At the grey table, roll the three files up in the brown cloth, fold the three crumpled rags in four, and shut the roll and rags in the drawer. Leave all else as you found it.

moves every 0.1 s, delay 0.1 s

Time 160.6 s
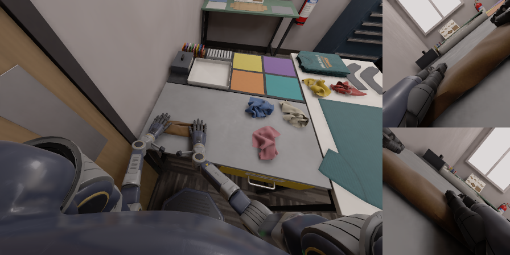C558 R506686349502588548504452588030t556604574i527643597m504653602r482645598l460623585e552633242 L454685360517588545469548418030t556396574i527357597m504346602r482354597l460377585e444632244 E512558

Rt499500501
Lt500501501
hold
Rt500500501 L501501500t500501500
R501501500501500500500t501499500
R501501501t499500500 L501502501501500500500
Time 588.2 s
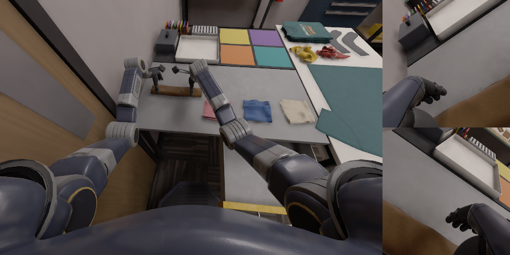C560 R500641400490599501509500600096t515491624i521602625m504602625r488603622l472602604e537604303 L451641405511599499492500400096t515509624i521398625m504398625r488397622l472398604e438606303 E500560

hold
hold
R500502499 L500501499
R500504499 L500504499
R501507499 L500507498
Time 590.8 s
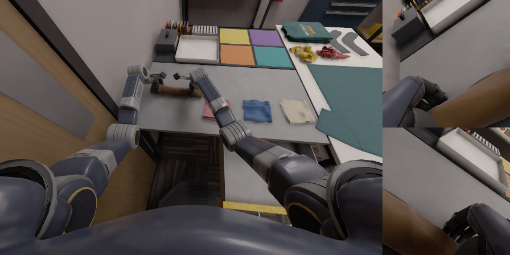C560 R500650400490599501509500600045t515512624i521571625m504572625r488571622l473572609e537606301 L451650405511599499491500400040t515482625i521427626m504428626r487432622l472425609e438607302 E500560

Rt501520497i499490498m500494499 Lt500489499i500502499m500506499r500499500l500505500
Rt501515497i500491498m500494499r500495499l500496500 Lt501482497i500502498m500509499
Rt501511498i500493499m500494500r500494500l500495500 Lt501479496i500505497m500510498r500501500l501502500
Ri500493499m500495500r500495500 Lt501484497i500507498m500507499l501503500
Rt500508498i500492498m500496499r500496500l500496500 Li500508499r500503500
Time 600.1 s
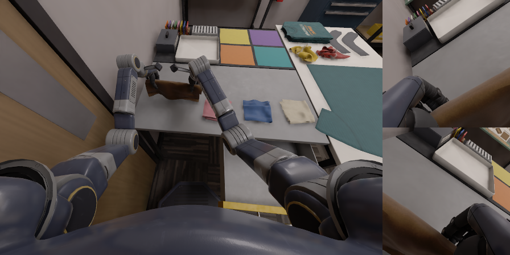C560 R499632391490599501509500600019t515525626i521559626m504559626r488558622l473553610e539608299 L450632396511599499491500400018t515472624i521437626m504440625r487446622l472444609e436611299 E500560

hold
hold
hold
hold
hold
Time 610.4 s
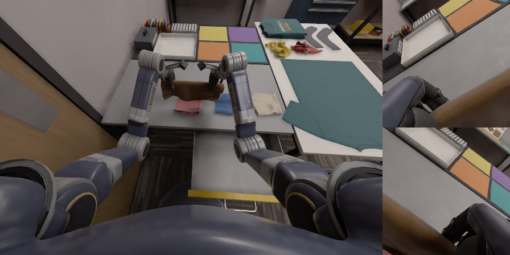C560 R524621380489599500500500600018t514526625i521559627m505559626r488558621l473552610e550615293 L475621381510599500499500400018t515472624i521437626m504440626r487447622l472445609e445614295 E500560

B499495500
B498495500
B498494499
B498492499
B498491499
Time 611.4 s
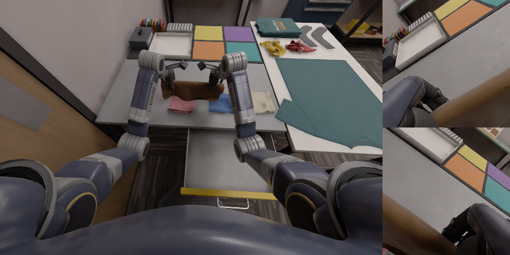C560 R524621380489599500501500600018t514526625i521559627m505559626r488558621l473552610e550615294 L475621381510599500499500400018t515472624i521437626m504440626r487447622l472445609e445614295 E500560

B498491499
B498491499
B497491499
B497492499
B498493499
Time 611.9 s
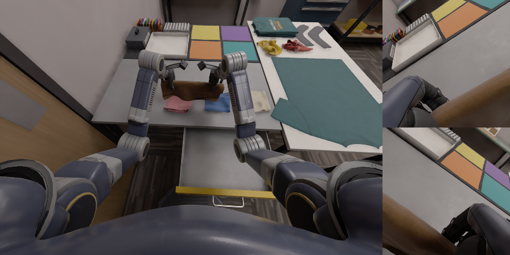C560 R524621380489599500500500600018t514526625i521559627m505559626r488558621l473552610e550615293 L474621381510599499499500400018t515472624i521437626m504440626r487447622l472445609e445614295 E500560

B498493499
B498494499
B499495500
B499497500
B499498500
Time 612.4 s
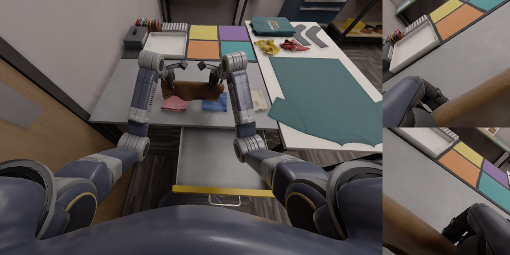C560 R524621380489599500500500600018t514526625i521559627m505559626r488558621l473552610e550615293 L474621381510599500499500400018t515472624i521437626m504440626r487447622l472445609e445614295 E500560

hold
hold
B500499499
B500497499
B499496500
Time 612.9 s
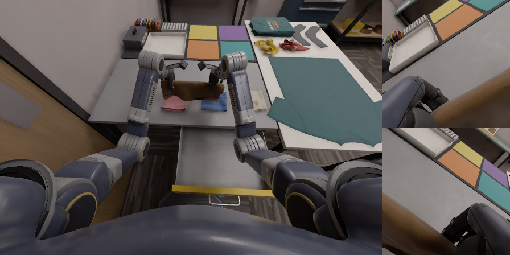C560 R524621380489599500500500600018t514526625i521559627m505559626r488558621l473552610e550615293 L475621381510599500499500400018t515472624i521437626m504440626r487447622l472445609e445614295 E500560

B498495500
B498494499
B498493499
B498492499
B498491499
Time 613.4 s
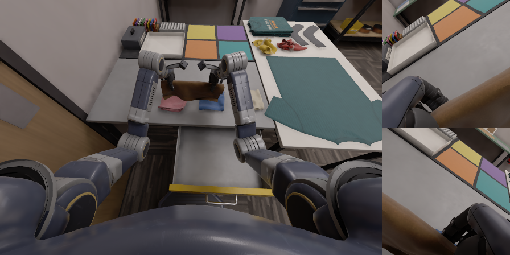C560 R524621380489599500501500600018t514526625i521559627m505559626r488558621l473552610e550615293 L474621381510599500499500400018t515472624i521437626m504440626r487447622l472445609e445614295 E500560

B497491499
B497491499
B497490499
B497490499
B497490499
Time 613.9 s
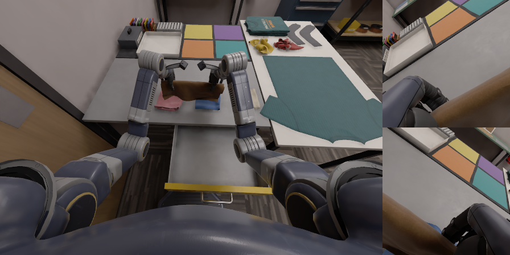C560 R524621380489599500500500600018t514526625i521559627m505559626r488558621l473552610e550615294 L475621381510599500499500400018t515472624i521437626m504440626r487447622l472445609e445614295 E500560

B498491499
B498491499
B497491499
B497491499
B498493499
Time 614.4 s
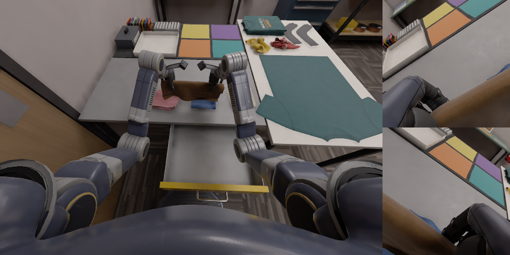C560 R524621380489599500500500600018t514526625i521559627m505559626r488558621l473552610e550615293 L474621381510599499499500400018t515472624i521437626m504440626r487447622l472445609e445614295 E500560

B498494499
B498494500
B499495500
B499497499
B499498499
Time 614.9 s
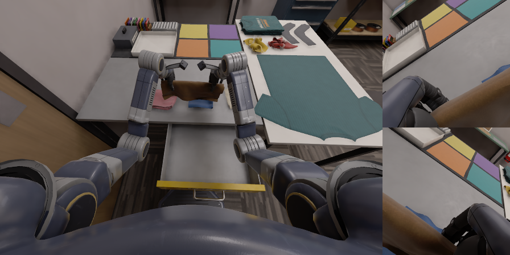C560 R524621380489599500500500600018t514526625i521559627m505559626r488558621l473552610e550615293 L474621381510599500499500400018t515472624i521437626m504440626r487447622l472445609e445614295 E500560

hold
B500499500
B500498500
B500497500
B499497500
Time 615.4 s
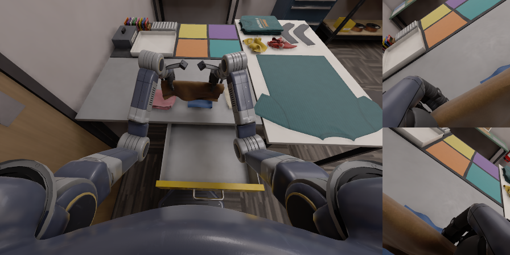C560 R524621380489599500500500600018t514526625i521559627m505559626r488558621l473552610e550615293 L475621381510599500499500400018t515472624i521437626m504440626r487447622l472445609e445614295 E500560

B498496500
B498494499
B498493499
B498492499
B498491499
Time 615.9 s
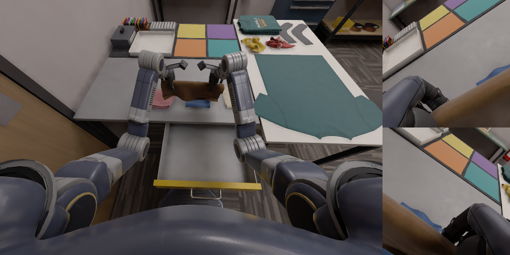C560 R524621380489599500500500600018t514526625i521559627m505559626r488558621l473552610e550615293 L474621381510599500499500400018t515472624i521437626m504440626r487447622l472445609e445614295 E500560

B498491499
B497491499
B497490499
B497490499
B497490499
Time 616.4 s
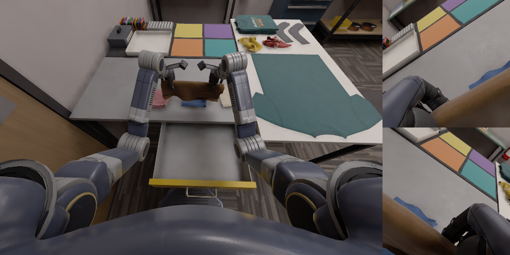C560 R524621380489599500500500600018t514526625i521559627m505559626r488558621l473552610e550615293 L475621381510599500499500400018t515472624i521437626m504440626r487447622l472445609e445614295 E500560

B497491499
B497491499
B497491499
B498491499
B498492499
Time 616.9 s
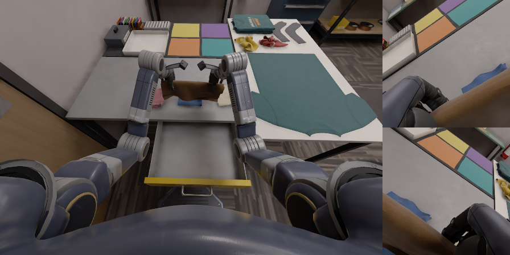C560 R524621380489599500500500600018t514526625i521559627m505559626r488558621l473552610e550615293 L474621381510599500499500400018t515472624i521437626m504440626r487447622l472445609e445614295 E500560

B498494499
B498495499
R499498499500500499500 B499495500
B499496500
R500499499 B499497500
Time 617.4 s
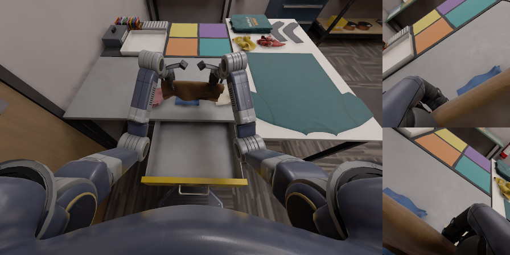C560 R524621380489599500501500600018t514526625i521559627m505559626r488558621l473552610e550615294 L474621381510599500499500400018t515472624i521437626m504440626r487447622l472445609e445614295 E500560

hold
B500498500
B499495499
B498493499
hold
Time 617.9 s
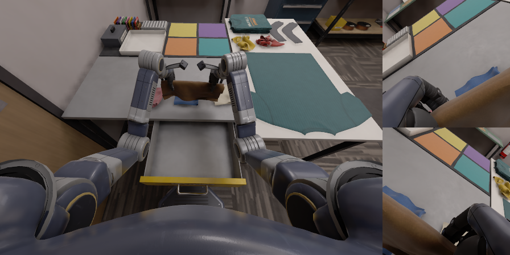C560 R524621380490599500500500600018t514526625i521559627m505559626r488558621l473552610e550615293 L475621381511599500499500400018t515472624i521437626m504440626r487447622l472445609e446614295 E500560

hold
hold
hold
hold
hold
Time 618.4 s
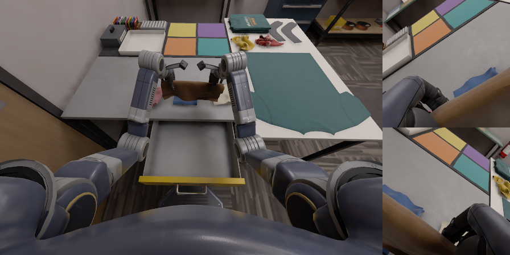C560 R524621380490599500500500600018t514526625i521559627m505559626r488558621l473552610e551615293 L475621381510599500499500400018t515472624i521437626m504440626r487447622l472445609e446614295 E500560

hold
hold
hold
hold
hold
hold
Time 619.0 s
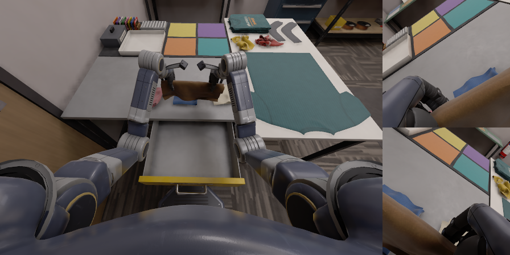C560 R524621380489599500500500600018t514526625i521559627m505559626r488558621l473552610e550615293 L474621381510599500499500400018t515472624i521437626m504440626r487447622l472445609e445614295 E500560

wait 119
R500499495 L500499495
R500500491501500500500 L500500491501500500500
R500501485502500500500 L500501485502500500500
R500502480503500500500 L500502479503500500500
R500503475503501500500 L500503475504501500500
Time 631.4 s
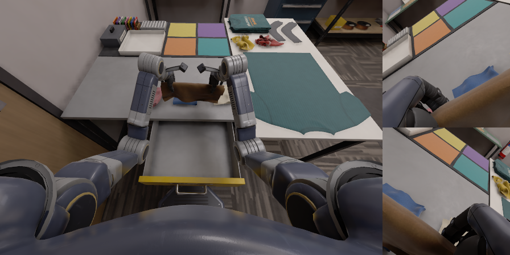C560 R524621377489599502500498600018t514526625i521559627m505559626r488558621l473552610e550617290 L474621378510599501499501400018t515472624i521437626m504440626r487447622l472445609e445617292 E500560

R500503472503501499500 L500504472504501500500
R500504471504500499500 L500504471503500500500
R500505471504500500500 L500505471503500500500
R500507472504500500500 L500507471504501500500
R500509473505500500500 L500509472505500500500
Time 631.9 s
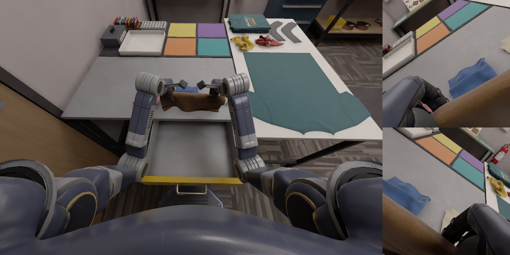C560 R524624362490599509501491600018t513526625i521559627m505559626r488558621l473552610e551626276 L474624363511599508499508400018t515472624i521437626m504440626r487447622l472445609e444626278 E500560

R500512473506501500500 L500512473506500500500
R500514474506501500500 L500514474507500500500
R500515475507500500500 L499515475507500500500
R500516476507500500500 L500516476507500500500
R500519479507500499500 L500519479507500500500
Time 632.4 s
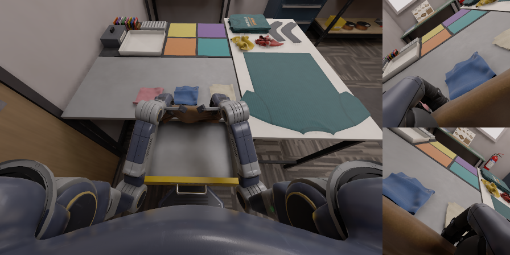C560 R524631349490597521502479598018t513526625i521559627m505559626r488558621l473552610e551632253 L474631350511597520499521402018t515472624i521437626m504441626r487447622l472445609e443632255 E500560

R500521483508500499500 L500521483508501499500
R500523488509500500500 L500523489509501499500
R500526493509500500500 L500526493509500500500
R500528495509500500500t503523494 L500527495509500500500
R500527496509500500500 L500527496509500500500
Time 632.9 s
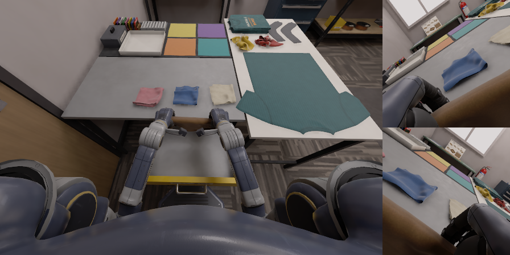C560 R524644342491593536501464593018t513526625i521559627m505559626r488558621l473552610e551630229 L474644343511593535499536407018t515472624i521437626m504441626r487447622l472445609e443631230 E500560

R500525498508500500500 L500526497508500500500
R500524499506500500500r500499500 L500524499506500500500
R500522500505500501500 L501522501504500500500
R500519502 L501520502503500500500
R500516503502500500500r500498499 L500516502503500500500
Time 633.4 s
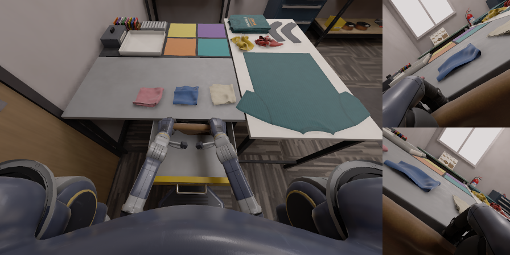C560 R524658342491588547502453588018t513526625i521559627m505558626r488558622l473552610e550628219 L474658343511588547499547412018t515472624i521437626m504441625r487447622l472445609e444628221 E500560

R500513503502500500500 L500513502
R500509501502500500500 L500509501501500500500
R500505500 L500505500
hold
hold
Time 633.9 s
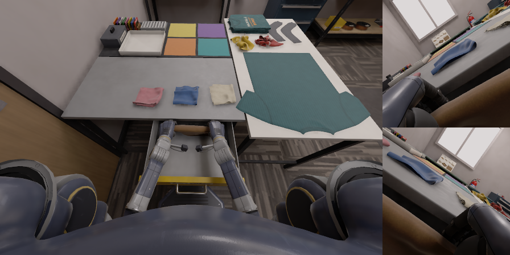C560 R524665343491586550501450587018t513526625i521558627m505558626r488558621l473552610e548628220 L474665344511586549499550413017t515472624i521437626m504442625r487447622l472445609e447628221 E500560

R500499500
L500499500
hold
L500499499
R501499499
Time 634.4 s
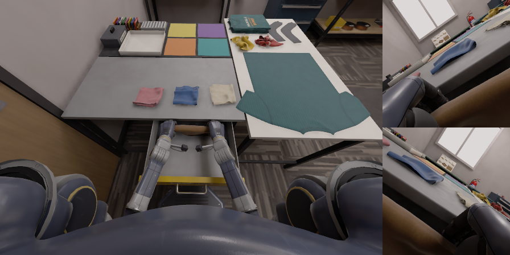C560 R524665344491586550501450587018t513526625i521558627m505558626r488558621l473552610e548628220 L474665344511586549499550413017t515472624i521437626m504442625r487447622l472445609e447628222 E500560

hold
hold
hold
hold
hold
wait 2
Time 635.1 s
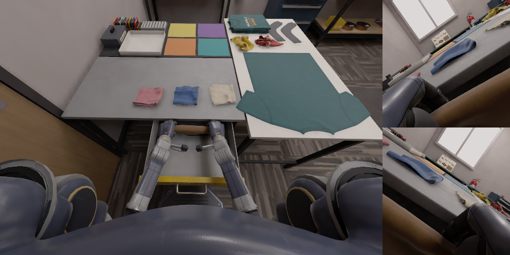C560 R524665344491586550501450587018t513526625i521558627m505558626r488558621l473552610e548628220 L474665344511586549499550413017t515472624i521437626m504442625r487447622l472445609e447628221 E500560

R501504493498500500500 L501503493498500500500
R501509486496500500500 L501508486496500500500
R501511475494500500500 L501512476494501500500
R500513466492500500500 L501514466492501500500
R499516461490500500500 L500516461491500500500
